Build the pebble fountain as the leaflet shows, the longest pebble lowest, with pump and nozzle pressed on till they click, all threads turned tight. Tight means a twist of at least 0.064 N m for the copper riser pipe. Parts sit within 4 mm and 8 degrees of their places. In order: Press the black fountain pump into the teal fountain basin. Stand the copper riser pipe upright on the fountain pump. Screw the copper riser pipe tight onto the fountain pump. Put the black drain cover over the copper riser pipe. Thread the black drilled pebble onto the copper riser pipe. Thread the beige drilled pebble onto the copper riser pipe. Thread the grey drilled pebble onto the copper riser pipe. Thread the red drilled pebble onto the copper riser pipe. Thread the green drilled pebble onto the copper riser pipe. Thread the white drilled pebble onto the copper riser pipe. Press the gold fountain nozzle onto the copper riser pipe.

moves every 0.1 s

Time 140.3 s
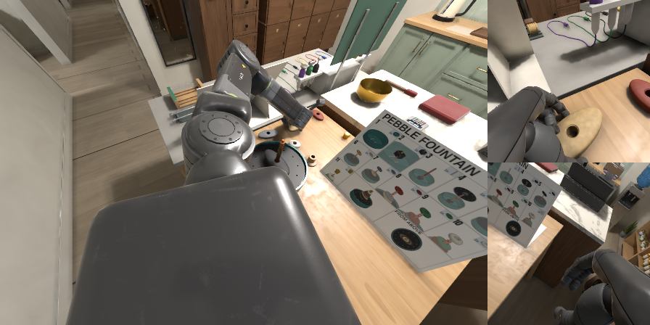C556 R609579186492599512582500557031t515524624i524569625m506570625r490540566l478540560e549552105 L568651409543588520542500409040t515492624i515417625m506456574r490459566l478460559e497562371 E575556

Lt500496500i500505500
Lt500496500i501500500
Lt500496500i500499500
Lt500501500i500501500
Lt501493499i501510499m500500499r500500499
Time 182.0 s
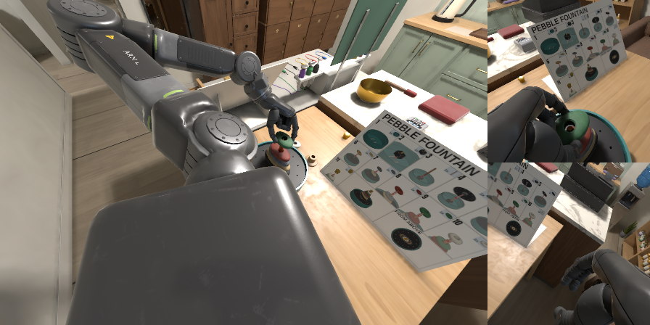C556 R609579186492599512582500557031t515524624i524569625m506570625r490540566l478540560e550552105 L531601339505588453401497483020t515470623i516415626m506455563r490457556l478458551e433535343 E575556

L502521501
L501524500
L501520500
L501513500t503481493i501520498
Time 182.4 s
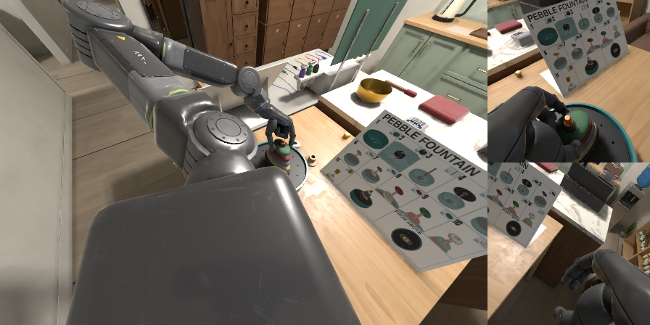C556 R609579186492599512582500557031t515524624i524569625m506570625r490540566l478540560e550552105 L531610339505588453401497484020t515470623i516415626m506455563r490457556l478458551e435537345 E575556

L501506500
L501502500
hold
hold
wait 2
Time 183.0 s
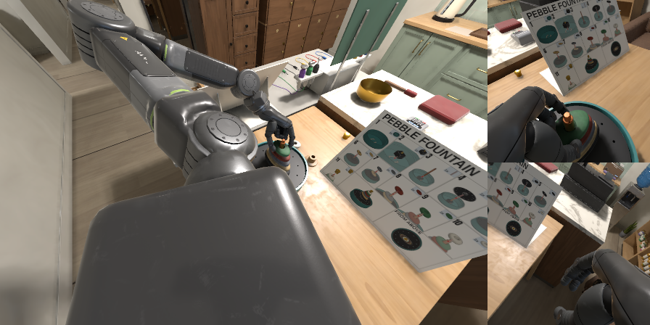C556 R609579186492599512582500557031t515524624i524569625m506570625r490540566l478540560e550552105 L531611339505588453401497484020t516470623i515415626m506455563r490457556l478458551e435537346 E575556

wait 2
L501499499t501490497i501510500
Lt500501500i500501500
L501499500i500499500
L501497501t500501500i500499500
L501490503t500501500i500498500
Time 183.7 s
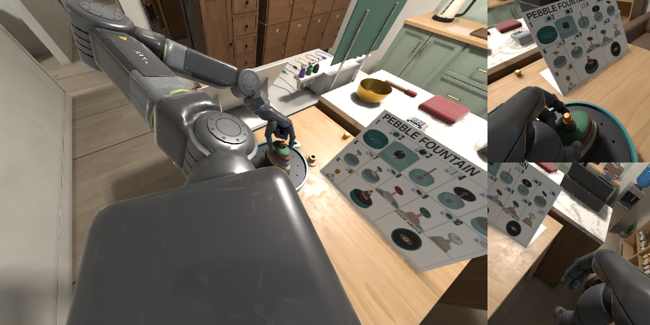C556 R609579186492599512582500557031t515524624i524569625m506570625r490540566l478540560e550552105 L531610339505588453401497484023t516472623i515413626m506455563r490457556l478458551e435537346 E575556

L501481506t500502500i500498500
L505475515t500514501i500492500m500501504r500500503l500501503
L511475524501499500500t500520502i500494500m500502507r500501504
L522482535503497500500t499518501i500497499m500502507r500502507l501502506
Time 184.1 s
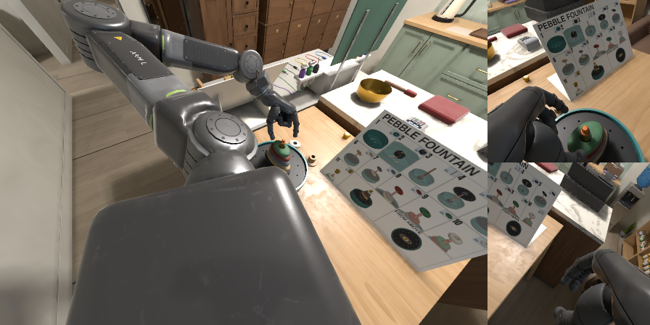C556 R609579187492599512582500557031t515524624i524569625m506570625r490540566l478540560e550552105 L533600346506589454402497483040t516487625i515406626m506457568r490458559l478459553e435537345 E575556

L532493541505496501500i500502499m500500506l500501503
L537509542506496501500i500503500m500499505r500500504l501502503
L536522539506496500500i500503500r500500502l501501503
L533532534506496500500t500501500i500504500r500500502
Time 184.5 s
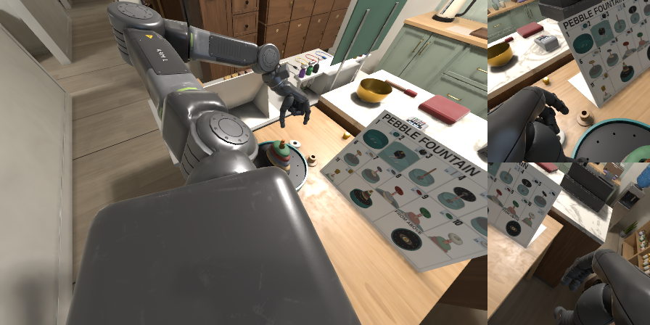C556 R609579186492599512582500557031t515524624i524569625m506570625r490540566l478540560e549552105 L547605363507592461403498477045t515493624i515409625m506457574r490459564l479461558e446539356 E575556

L530539530506496500500i500504500r500500502
L526545526506495501500r500500502l500500501
L523548523507495501500
L520551519507496501500
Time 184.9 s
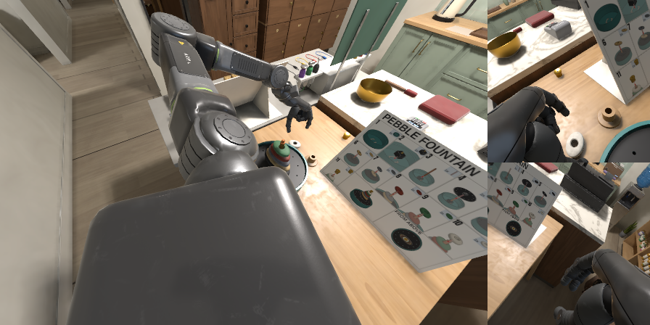C556 R609579186492599512582500557031t515524624i524569625m506570625r490540566l478540560e549552105 L557623374508595469404499471044t515494624i515413626m506457574r490459566l479461559e460546364 E575556

L518552516506496501500
L512545512506496500500
L507534507505497500500
L502519503
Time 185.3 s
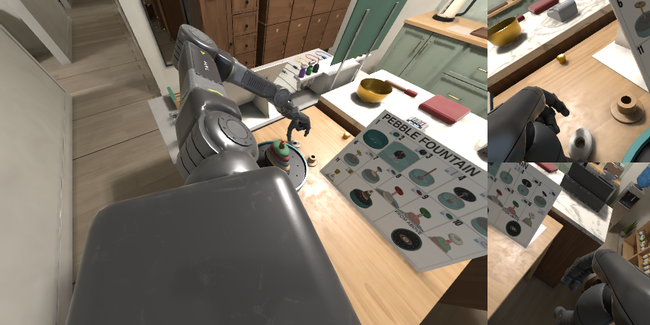C556 R609579186492599512582500557031t515524624i524569625m506570625r490540566l478540560e549552104 L562639378509596475406500467044t515494624i515413626m506457574r490459566l479461559e470553368 E575556

L501507501
hold
hold
hold
hold
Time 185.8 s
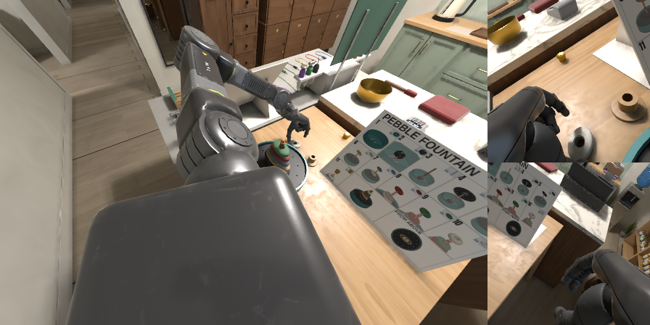C556 R609579186492599512582500557031t515524624i524569625m506570625r490540566l478540560e549552105 L562641378509597476406500467044t515494624i515413626m506457574r490459566l479461559e471553369 E575556

hold
L500499499
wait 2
L500499500
hold
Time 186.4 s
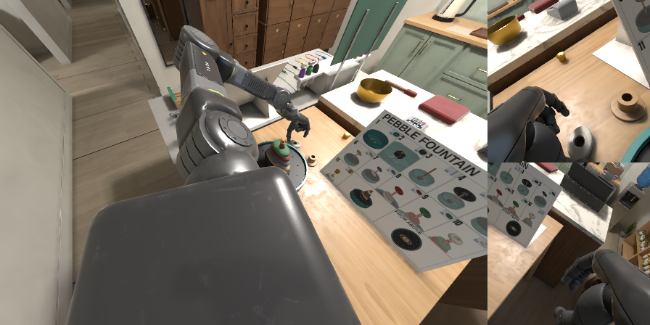C556 R609579186492599512582500557031t515524624i524569625m506570625r490540566l478540560e549552105 L562641378509597476406500467044t515494624i515413626m506457574r490459566l479461559e470553369 E575556

hold
L501507500
L501514500
L501519499
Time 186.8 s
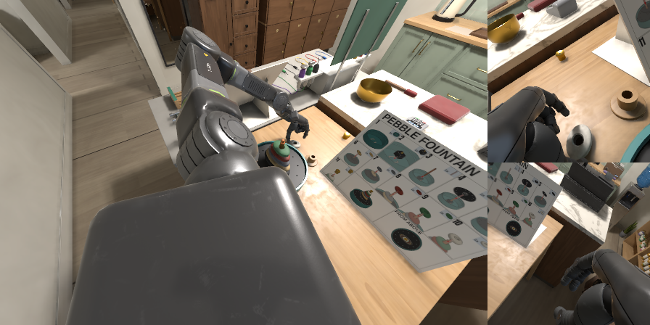C556 R609579186492599512582500557031t515524624i524569625m506570625r490540566l478540560e549552105 L562643378509597476406500467044t515494624i515413626m506457574r490459566l479461559e472554369 E575556

L500519500
L500517500
L500513500
L501507499
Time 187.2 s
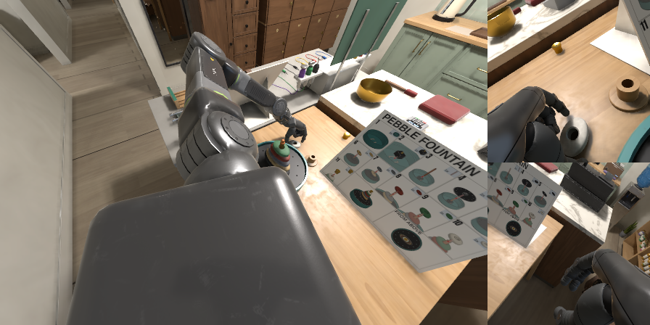C556 R609579186492599512582500557031t515524624i524569625m506570625r490540566l478540560e549552104 L562651378509597476406500467044t515494624i515413626m506457574r490459566l479461559e475557369 E575556

L500503500
hold
hold
hold
Lt499496500i499505500
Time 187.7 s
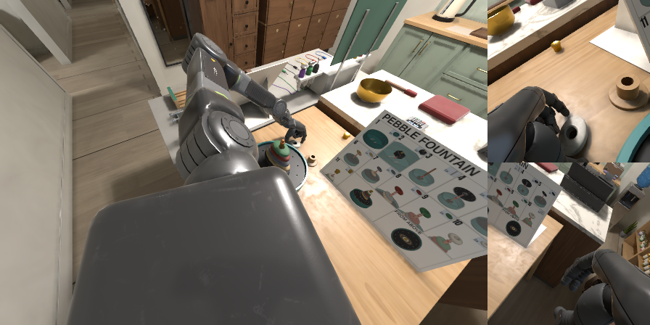C556 R609579186492599512582500557031t515524624i524569625m506570625r490540566l478540560e549552105 L562652378509597476406500467044t516494624i515413626m506457574r490459566l479461559e475558370 E575556

L500500499
Li500504500
Lt499496500i500505500
Lt500496500
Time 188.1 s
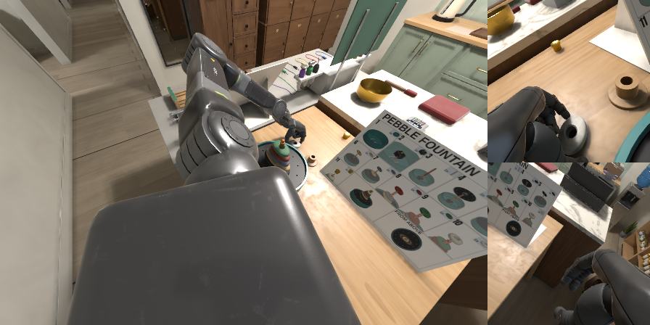C556 R609579186492599512582500557031t515524624i524569625m506570625r490540566l478540560e549552105 L561652378509597476406500467038t515491624i515419626m506457574r490459566l479461559e475557370 E575556

Lt500496500i500505500
Lt500496500i501505500
Lt499496500i500506500
Lt499496500
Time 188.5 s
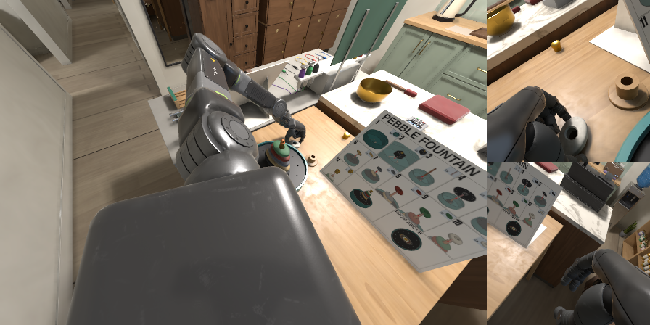C556 R609579186492599512582500557031t515524624i524569625m506570625r490540566l478540560e549552105 L561652378509597476406500467034t515489624i515424626m506457574r490459566l479461559e475557370 E575556

Lt500495500i500506500
Lt500495500i500506500
Lt500495500i500506500
Li501506499
Lt501487499i502513497m500500498r500500498l500499498
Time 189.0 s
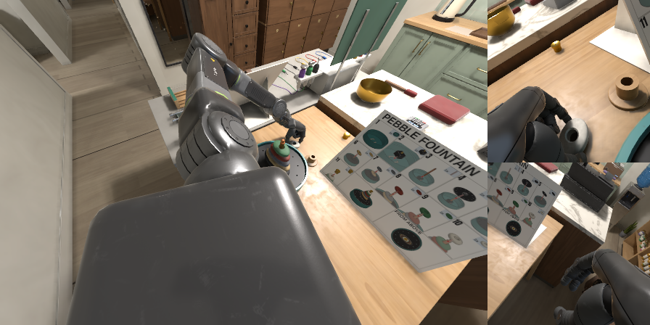C556 R609579186492599512582500557031t515524624i524569625m506570625r490540566l478540560e549552105 L562651378509597476406500467029t515487625i515428626m506457574r490459566l479461559e475557370 E575556

Lt501479496i503520494m500500497r500500497l501500497
Lt501477496i502521494m500500497l501500497
L501495500t501475495i502522493m500500497r500500497l501499497
L501485500t501476496m500500497r500500497l501499498
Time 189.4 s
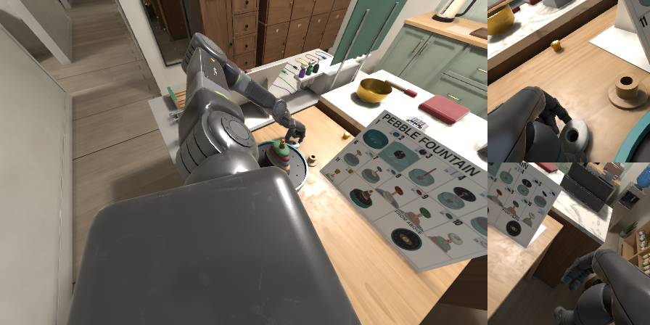C556 R609579186492599512582500557031t515524624i524569625m506570625r490540566l478540560e549552105 L561651378509597476406500467027t515486624i515430625m506456570r490459563l479461556e475557370 E575556

L500470497500501500500t502479496i503518495m500500497l500500498
L496458492500505500500t501486498i502512497m500500497r500500497l500500498
L492450488500508500500t501484498i502514497m500500497l500500498
L490449484500510500500t501482497i502517496m500500497r500499497l500499498
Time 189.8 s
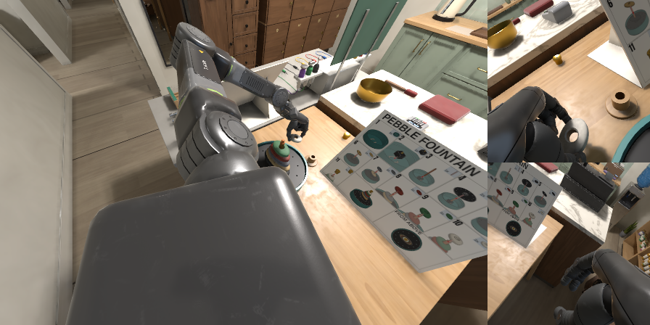C556 R609579186492599512582500557031t515524624i524569625m506570625r490540566l478540560e549552104 L560639376508597476404500471028t515485624i515429625m506456567r490459560l479460554e467551367 E575556

L489448482500511500500t502480496i503519495m500500497r500499497l500499498
L488449480500512500500t502478496i503522494m500499498e475488489
L486450479499512500500t502477496i503523494r499499498l500499499
L485453477499511500500m500499499
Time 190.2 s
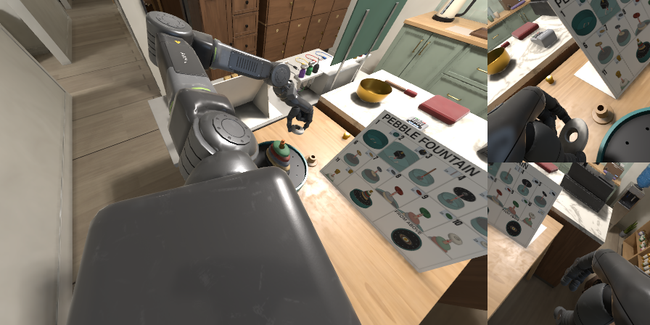C556 R609579186492599512582500557031t515524624i524569625m506570625r490540566l478540560e549552105 L554616368504597475401501488027t515485624i514429625m506456563r490458557l479459551e457545363 E575556

L483454474499511500500r499499499
L482456472499512501500
L479459469499512501500
L477463466499512500500
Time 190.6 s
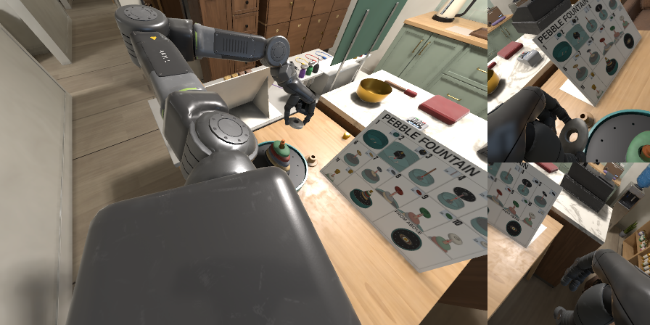C556 R609580186492599512582500557031t515524624i524569625m506570625r490540566l478540560e549552105 L546599357499597475400500503028t515485624i514429626m506455563r489458556l478459551e448540357 E575556

L475471463499511500500
L474483461499511500500
L477497466499510501500
L485509476499508501500
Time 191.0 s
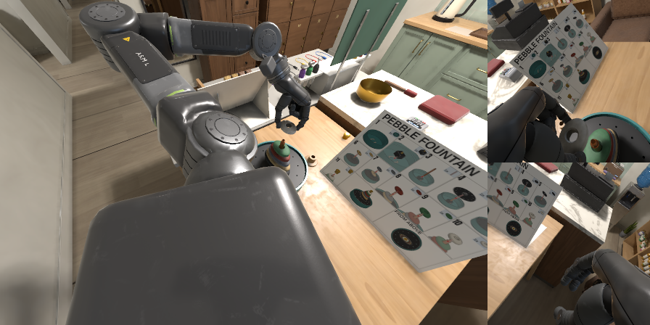C556 R609579186492599512582500557031t515524624i524569625m506570625r490540566l478540560e550552105 L535591342496597476402500518028t515485624i514429626m506455563r489458556l478459551e439538350 E575556

L492512487499505500500
L498507495
hold
hold
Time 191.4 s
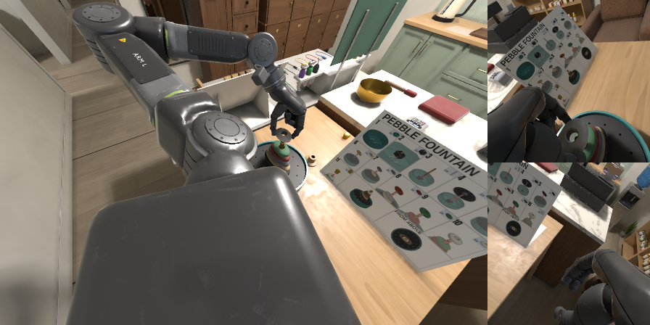C556 R609580186492599512582500557031t515524624i524569625m506570625r490540566l478540560e550552105 L533594339495597475403501522028t515485624i514429626m506455563r489458556l478459551e437538348 E575556

hold
L503505500500500501500
L505510500500500502500
L505514500
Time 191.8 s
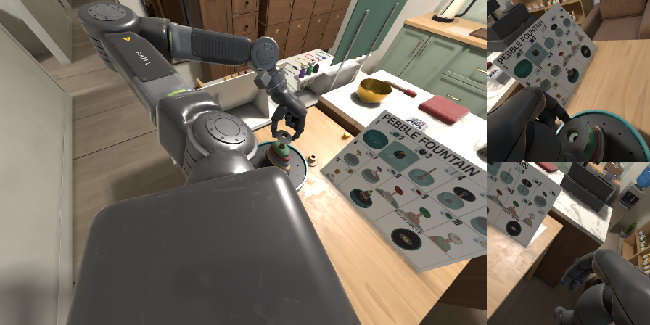C556 R609580186492599512582500557031t515524624i524569625m506570625r490540566l478540560e550552105 L534596339494597475403499522028t515485624i514429626m506455563r489458556l478459551e439538350 E575556

L503514501500500501500
L501515500
L501516500
L501515500
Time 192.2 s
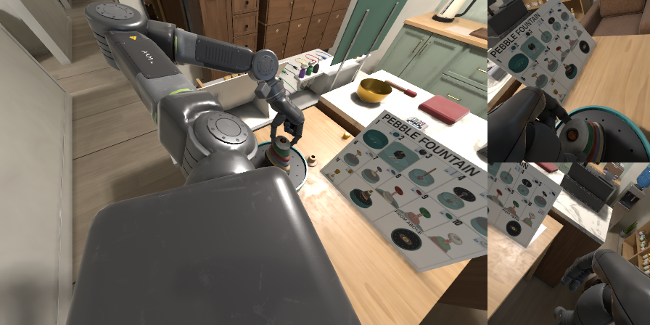C556 R609580186492599512582500557031t515524624i524569625m506570625r490540566l478540560e549552105 L534604339493596475403499522028t515485624i514429626m506455563r489458556l478459551e440538351 E575556

L501511500
L501506500
hold
hold
Lt501482497i503517496
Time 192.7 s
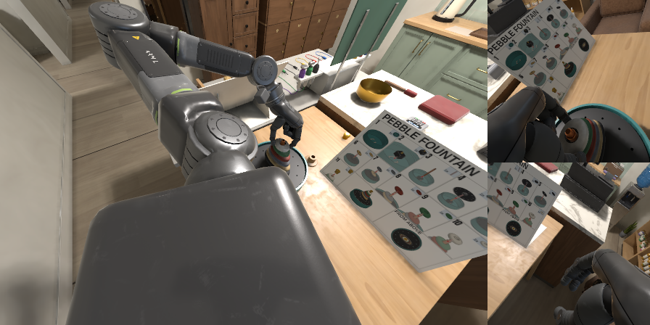C556 R609580186492599512582500557031t515524624i524569625m506570625r490540566l478540560e549552105 L534606339493597475403499522028t515485624i514430626m506455563r489458556l478459551e441539352 E575556

L501499501t500494499i501506499
Lt500501500i500499500
L501498500t500501500
L501491501t500502500i500498500
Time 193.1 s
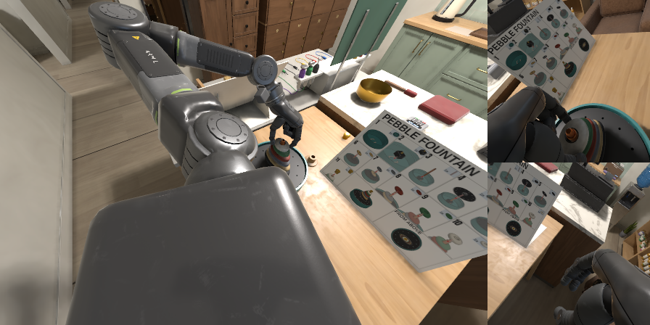C556 R609580186492599512582500557031t515524624i524569625m506570625r490540566l478540560e549552105 L534606339493597475403499522031t514487624i514428626m506455563r489458556l478459551e441539352 E575556

L502483504t500502500i500498500
L506480512500498500500t500505500i500493500m500500502r500501501l500501501
L511483521499496500500t500509500i500487500m500501506r501503503l501502503
L518491533498491500500t501507500m500502507r500502506l501502505
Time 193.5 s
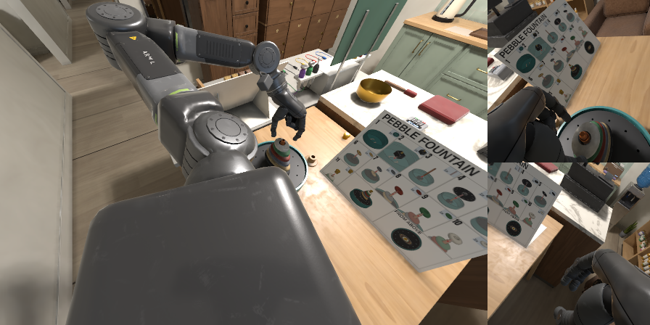C556 R609580187492599512582500557031t515524624i524569625m506570625r490540566l478540560e550552105 L536599343494596474402499520039t514492624i514420626m506456565r490459557l478460552e441539352 E575556

L524500543497486501500t501502500m500501507
L529508547497483501500t501498500i501498500m500500505r500500503
L531512545498483500500m500499504r500500502l500500502
L533514542498483499500t500498500r500500502
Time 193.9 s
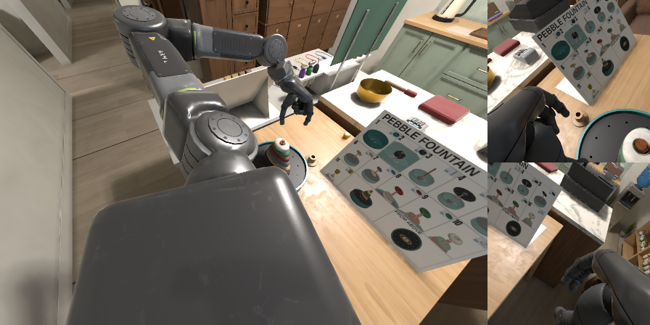C556 R609580186492599512582500557031t515524624i524569625m506570625r490540566l478540560e549552105 L545600359498595470400498502044t516494624i515414626m506457572r490460562l479461556e449541358 E575556

L535516540498482499500r500500502l500500502
L538518536498482499500r500500502
L540519534498482499500r500500502l500500502
L543520530498482499500
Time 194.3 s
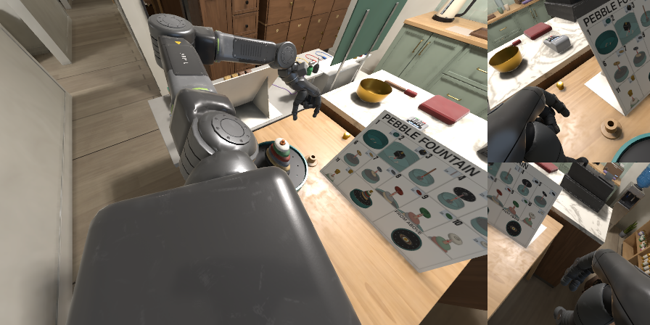C556 R609579186492599512582500557031t515524624i524569625m506570625r490540566l478540560e549552105 L561608376508594466403499474043t515493624i515414626m506456574r490460565l478461558e462547365 E575556

L544521527498482499500
L545522523498482499500
L546521521499482498500
L547521517499482498500
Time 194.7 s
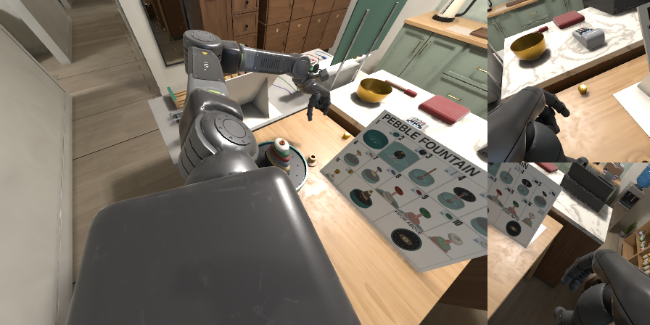C556 R609580186492599512582500557031t515524624i524569625m506570625r490540566l478540560e549552104 L580617387518592466413499451043t515493624i515414626m506456574r490460566l478461559e476556370 E575556

L548522513499482498500
L550522510499481498500
L550522507499481497500
L550523504499482497500e545521495
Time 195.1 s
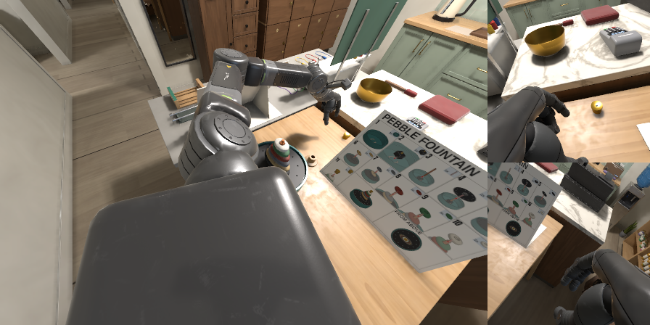C556 R609580186492599512582500557031t515524624i524569625m506570625r490540566l478540560e549552104 L599626392529591469428499431043t515493624i515414626m506456574r490460566l478461559e493566370 E575556

L550524500499482497500e548520492
L550523497499482497500
L547523495500483498500
L536522495500486498500
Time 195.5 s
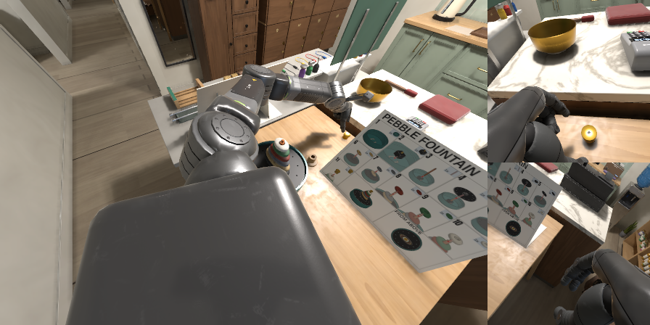C556 R609579186492599512582500557031t515524624i524569625m506570625r490540566l478540560e549552104 L617634392538589474445499417043t515493624i515414626m506456574r490460566l478461559e513574366 E575556

L524518495500489498500
L511511497
L504503498501497499500
hold
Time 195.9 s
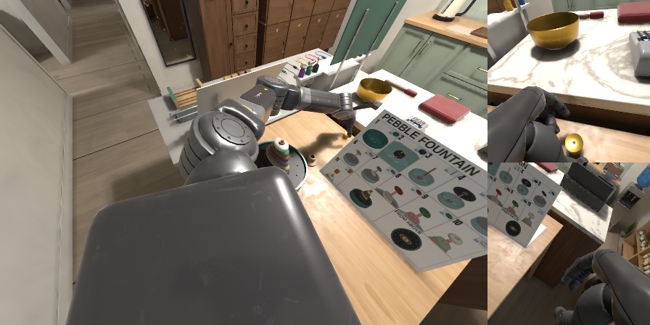C556 R609580186492599512582500557031t515524624i524569625m506570625r490540566l478540560e549552105 L626641391542588479455500411043t515493624i515414626m506456574r490460566l478461559e520579362 E575556

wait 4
L499499500
hold
hold
L499499500
hold
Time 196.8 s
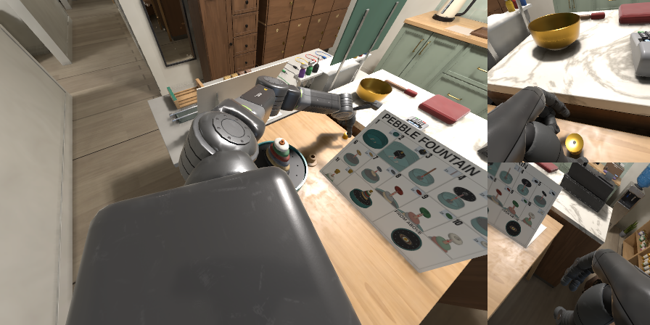C556 R609579186492599512582500557031t515524624i524569625m506570625r490540566l478540560e549552105 L626641391542588480456500410043t515493624i515414626m506456574r490460566l478461559e520579362 E575556

hold
L499506500
L499514500
L499519499
L500518499
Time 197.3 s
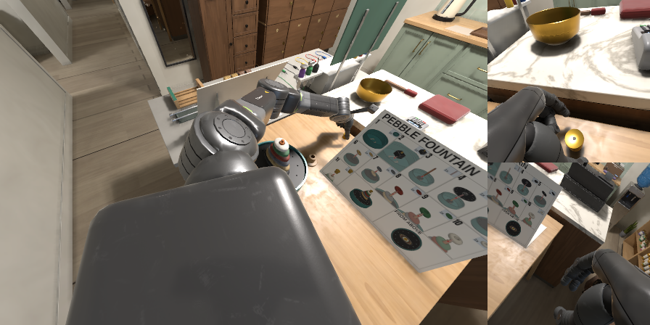C556 R609579186492599512582500557031t515524624i524569625m506570625r490540566l478540560e549552105 L626646391542588480456500410043t515493624i515414626m506456574r490460566l478461559e521581361 E575556

L499516500
L499513500
L500507499
hold
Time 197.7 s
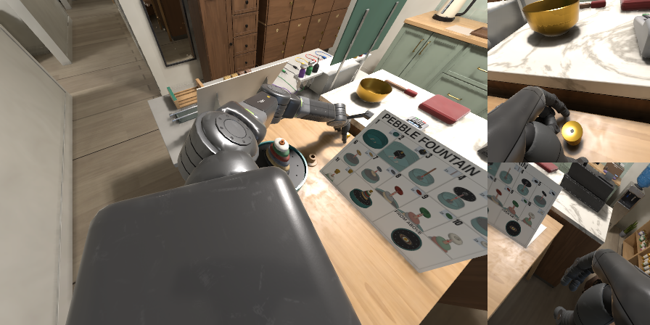C556 R609579186492599512582500557031t515524624i524569625m506570625r490540566l478540560e549552105 L626651391542588480456500410043t515493624i515414626m506456574r490460566l478461559e522584359 E575556

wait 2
Lt500495500i500503500
L499499501
hold
Lt500496500i500503500
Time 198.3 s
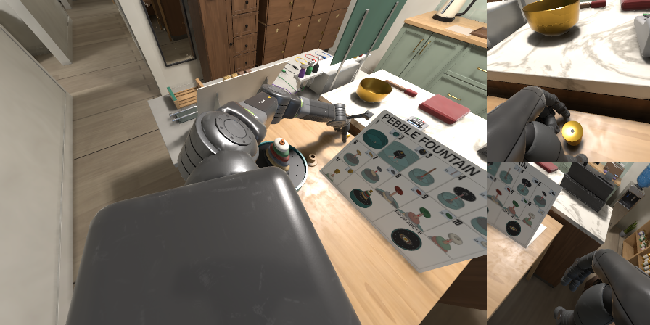C556 R609579186492599512582500557031t515524624i524569625m506570625r490540566l478540560e549552105 L626651391542588480456500410036t516488624i515417626m506456574r490460566l478461559e522584359 E575556

Li500503500
Lt500497500i500503500
Lt500497500i500504500
Lt500496500i500505500
Li500505500
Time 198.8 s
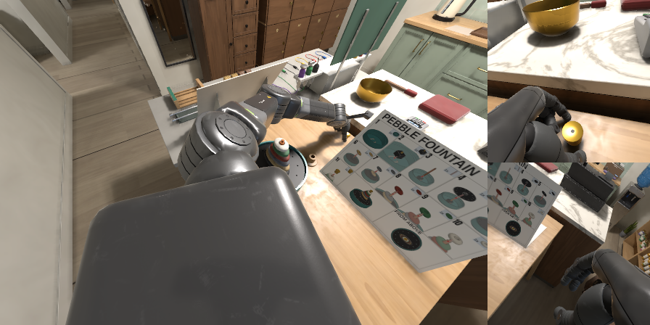C556 R609579186492599512582500557031t515524624i524569625m506570625r490540566l478540560e549552105 L626651391542588480456500410030t516484624i515422626m506456574r490460566l478461559e522584359 E575556

Lt500496500i500506500
Lt500496500i500506500
Li500507500
Lt499496500i499507500
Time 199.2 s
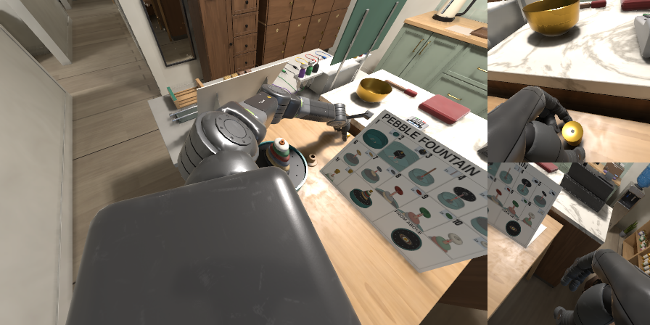C556 R609579186492599512582500557031t515524624i524569625m506570625r490540566l478540560e549552105 L626651391542588480456500410021t516479624i515430626m506456574r490460566l478461559e522584359 E575556

Lt499496500i500507499
Lt499496500i500507500
Lt500495500i501507500
Lt500495500
